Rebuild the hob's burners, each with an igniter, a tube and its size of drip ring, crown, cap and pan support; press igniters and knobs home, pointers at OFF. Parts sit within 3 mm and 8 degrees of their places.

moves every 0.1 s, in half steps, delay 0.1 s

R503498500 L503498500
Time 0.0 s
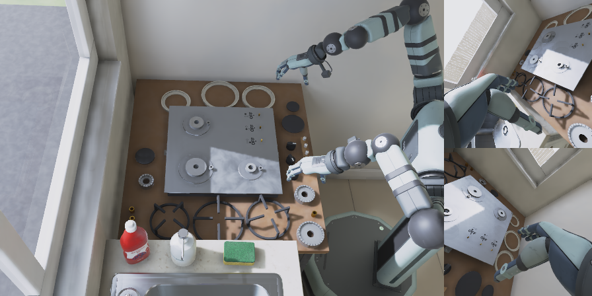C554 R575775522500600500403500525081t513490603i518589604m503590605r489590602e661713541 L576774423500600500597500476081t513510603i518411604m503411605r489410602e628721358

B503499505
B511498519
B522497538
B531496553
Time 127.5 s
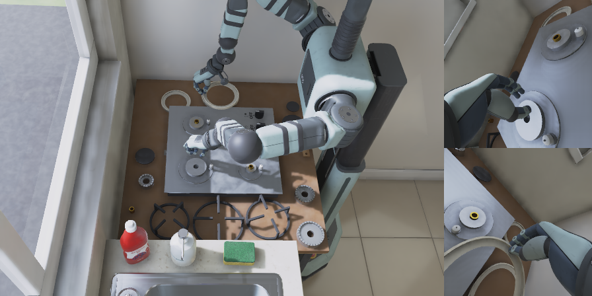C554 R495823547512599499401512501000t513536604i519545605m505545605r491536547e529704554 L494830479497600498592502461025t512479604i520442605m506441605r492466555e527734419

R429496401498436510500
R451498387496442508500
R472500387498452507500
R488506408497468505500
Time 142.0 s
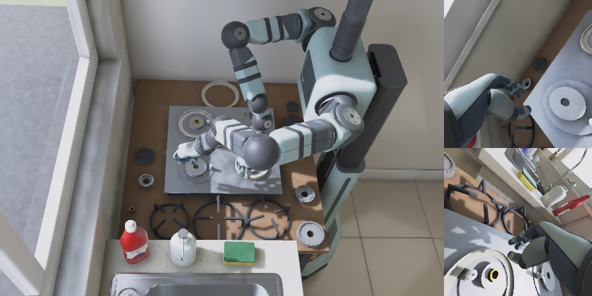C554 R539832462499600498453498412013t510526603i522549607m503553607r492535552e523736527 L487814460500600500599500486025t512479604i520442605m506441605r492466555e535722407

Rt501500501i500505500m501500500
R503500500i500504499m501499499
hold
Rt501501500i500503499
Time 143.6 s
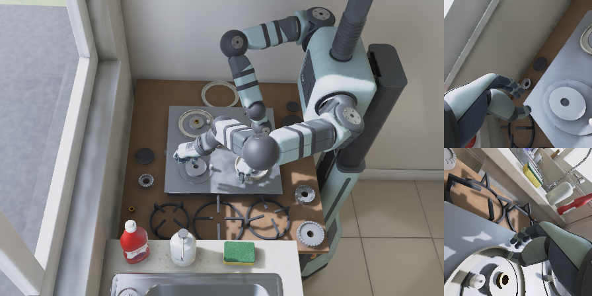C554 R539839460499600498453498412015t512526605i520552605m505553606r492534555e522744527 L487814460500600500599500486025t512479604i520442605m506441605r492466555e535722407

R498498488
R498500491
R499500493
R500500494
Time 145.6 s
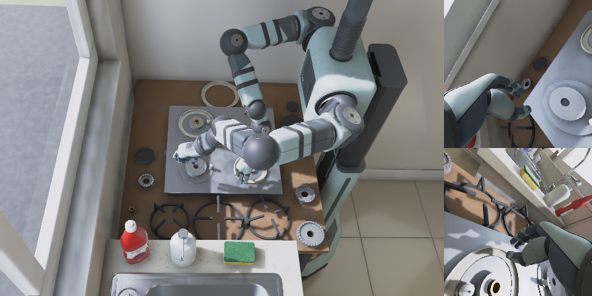C554 R538835458499600498453498412014t512526605i520552605m505553606r492534555e522743528 L487814460500600500599500486025t512479604i520442605m506441605r492466555e535722407

R490472519500506500500 L432536503500516500500t500511500i500489500m500489500e483540511
R478472539500514500500 L410546503500522500500t501512500i500488500m500488500e477548525
R464470565500528500500 L398552503500528500500t501512500i500488500m500489500e468556543
R453468584502542499500 L397554506500532500500t500511500i500489500m500490500e467566554
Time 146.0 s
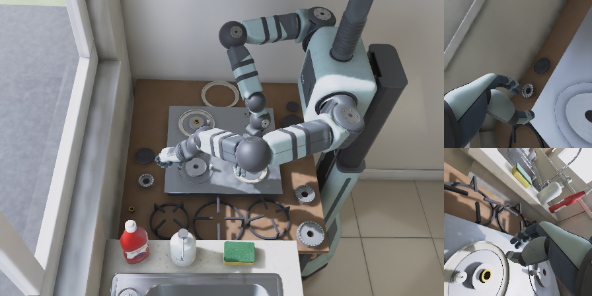C554 R535829463499600498447498415014t512526605i520552605m505553606r492534555e521739532 L470823460501600500597499474050t512491604i520429605m506429605r492466555e532729410

R448464597502554499500 L405560505498530501500
R445464599502562499500 L422564504500526503500
R444464600502564499500e500466537 L450558503500516503500
R447464598502560499500e501468538 L479546503501508502500
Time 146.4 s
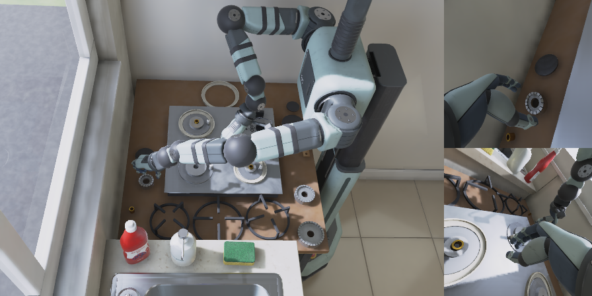C554 R523822484499600499417499444014t512526605i520552605m505553606r492534555e520731542 L451836460501600500589499455067t512500604i520420605m506421605r492466555e526744423

R450466592502552499500 L496530501
R453470584502542499500 L501518502
R464478565502526499500 L503508500
R477484544503514500500 L504504502
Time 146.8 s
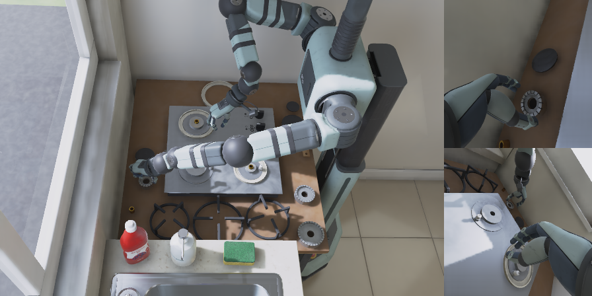C554 R512815502500600499403500475014t512526605i520552605m505553606r492534555e520724552 L449842460500600500588500453067t512500604i520420605m506421605r492466555e525752428

R490492522
L503498500
R503498500
hold
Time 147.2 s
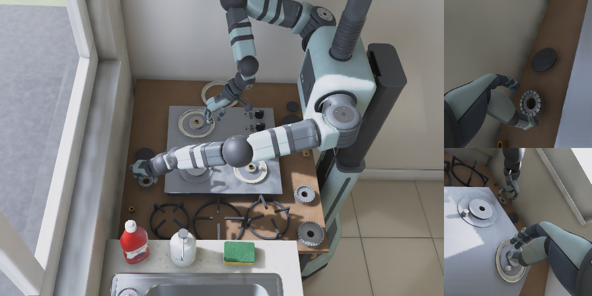C554 R509814506500600500402500479014t512526605i520552605m505553606r492534555e521722556 L449843460500600500588500453067t512500604i520420605m506421605r492466555e525753428

hold
hold
R504500499
L504496502
hold
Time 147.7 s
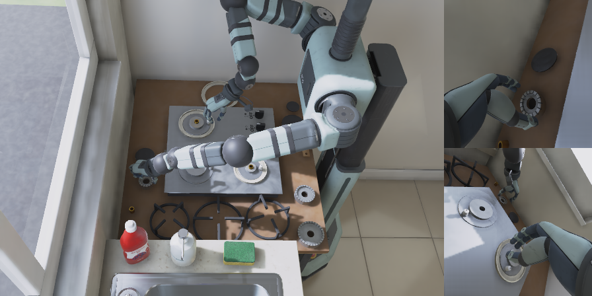C554 R510814506500600500402500479014t512526605i520552605m505553606r492534555e521722556 L449843460500600500588500453067t512500604i520420605m506421605r492466555e525753428

hold
hold
L503512500
L504524499
L506528500
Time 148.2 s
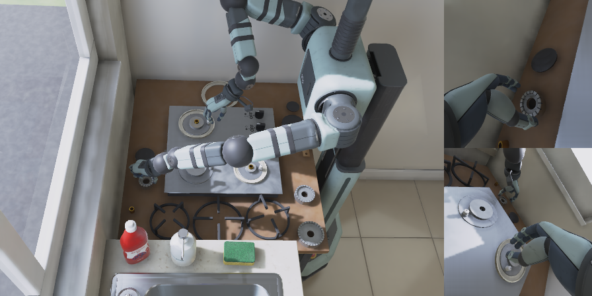C554 R510814506500600500402500479014t512526605i520552605m505553606r492534555e521722556 L449843460500600500588500453067t512500604i520420605m506421605r492466555e525754429

L506522500498500501500
L506514500
L503502500
hold
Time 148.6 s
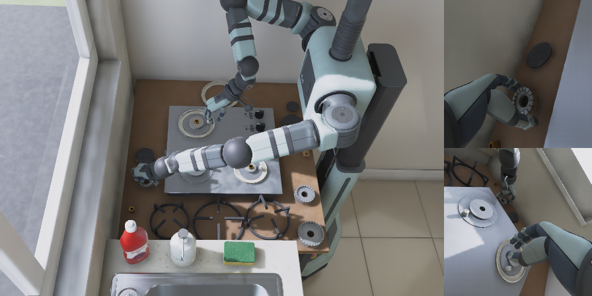C554 R509814506500600500402500479014t512526605i520552605m505553606r492534555e521722556 L450849460500600500588500453067t512500604i520420605m506421605r492466555e526758431

hold
Lt500496500i500503500m499502500
Lt500493500i500506500m499506500
hold
Lt500493500i500506500m500505500
Lt500494500i500506500m500505500
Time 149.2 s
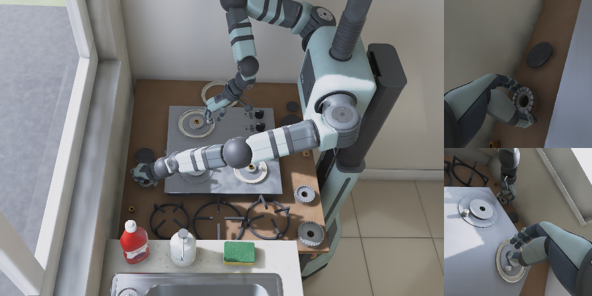C554 R510814506500600500402500479014t512526605i520552605m505553606r492534555e521722556 L450849460500600500588500453057t512495604i520425605m505425605r492466555e526758431

Lt500494500i500506500m500505500
Lt500499500i500505500m500505500
Lt501496500i500502500m500501500
Lt501487499i499505500m500504500r500500499
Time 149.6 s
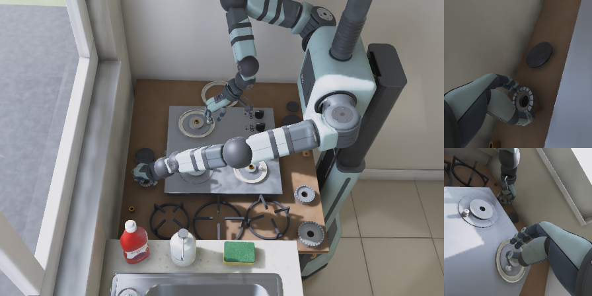C554 R510814506500600500402500479014t512526605i520552605m505553606r492534555e521722556 L450849460500600500588500453050t512492604i520430605m505430605r492466555e526758431

Lt502478497i499508499m500507499r500500497
Lt502476496i499510499m500509498
Li499512499m500511498
Lt501478496i499513499r500500498
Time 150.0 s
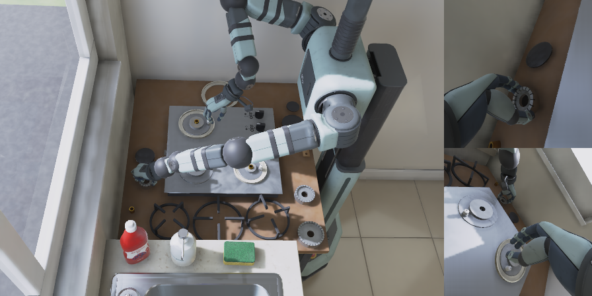C554 R510814506500600500402500479014t512526605i520552605m505553606r492534555e521722556 L450849460500600500588500453047t513489604i520430605m505430605r492466553e526758431

Lr500500498
Lr500500498
hold
L503486500r500500498
L503472500
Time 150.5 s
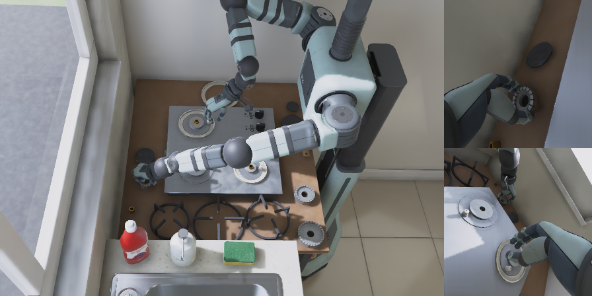C554 R510814506500600500402500479014t512526605i520552605m505553606r492534555e521722556 L450849460500600500588500453047t512490604i520430605m505430605r492466550e526758431

L503452500
L508436501500502500500t502477496r500499498
L527414504500514500500
L552408506500526500500e513416441
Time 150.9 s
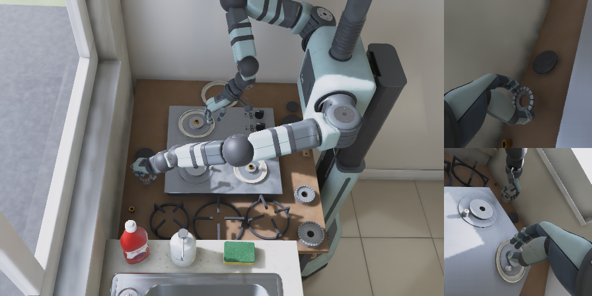C554 R509814506500600500402500479014t512526605i520552605m505553606r492534555e521722556 L450838460500600500587500452047t512490604i520430605m505430605r492466548e525750427

L590432510502538499500e524430432
L619466514500546497500r500499500e529450436
L631488515499552498500
L635492517502556499500
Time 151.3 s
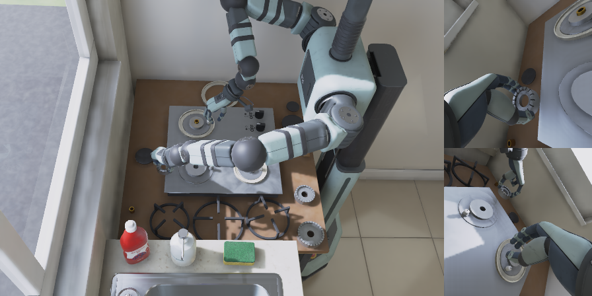C554 R510814506500600500402500479014t512526605i520552605m505553606r492534555e521722556 L470826463500600499570500428047t512490604i520430605m505430605r492465547e530734413

L633496518502558499500
L635496519502560499500
L633496518499560498500e517482480
L636496518499560498500
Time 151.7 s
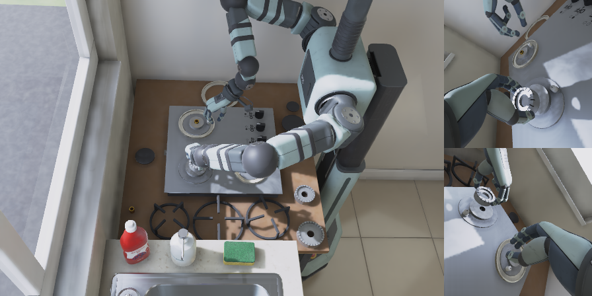C554 R510814506500600500402500479014t512526605i520552605m505553606r492534555e521722556 L498825467499600500534500406047t512490604i520430605m505430605r492464547e536727405

L633496518500556497500
L629494519502552499500
L625494517502544499500
L618498515499536498500
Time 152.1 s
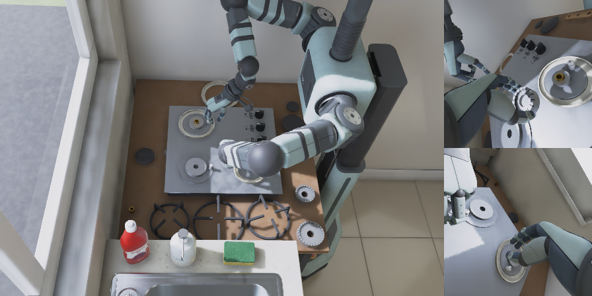C554 R510814506500600500402500479014t512526605i520552605m505553606r492534555e521722556 L526824470500600500494500400047t512490604i520430605m505430605r492464547e538723403

L593504513499526498500e494508505
L566510510500516500500e493516504
L534512506
L513512502
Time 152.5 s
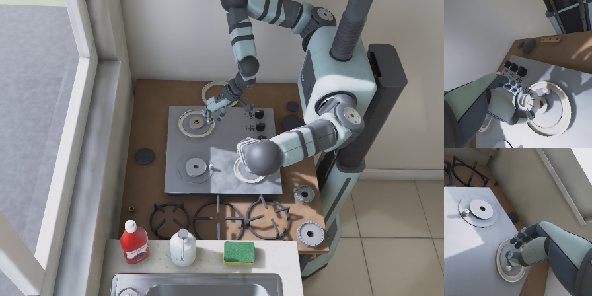C554 R510814506500600500402500479014t512526605i520552605m505553606r492534555e521722556 L544825473500600500477500403047t512490604i520430605m505430605r492464547e537724404

L501508502
L501504502
hold
hold
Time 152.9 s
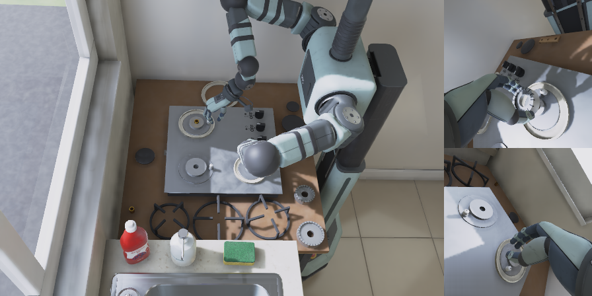C554 R509814506500600500402500479014t512526605i520552605m505553606r492534555e521722556 L544827473500600500477500403047t512490604i520430605m505430605r492464547e536725404

hold
hold
hold
L500500500
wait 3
L502506496
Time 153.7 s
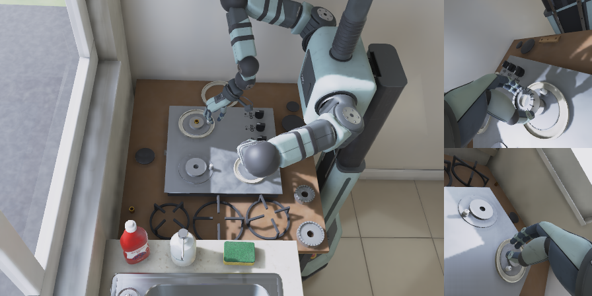C554 R510814506500600500402500479014t512526605i520552605m505553606r492534555e521722556 L544827473500600500477500403047t512490604i520430605m505430605r492464547e536726404

L499512493
L500516494
L502518496
L502516499
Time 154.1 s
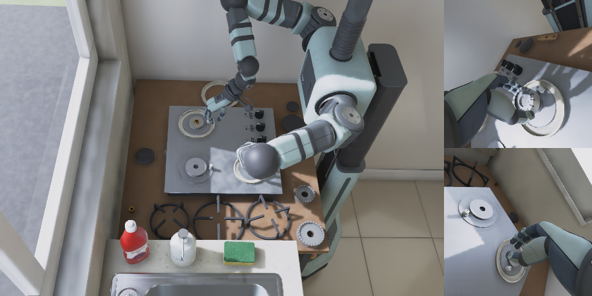C554 R510814506500600500402500479014t512526605i520552605m505553606r492534555e521722556 L544830471500600500477500403047t512490604i520430605m505430605r492464547e536727404

L501510502
hold
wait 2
L503500500
hold
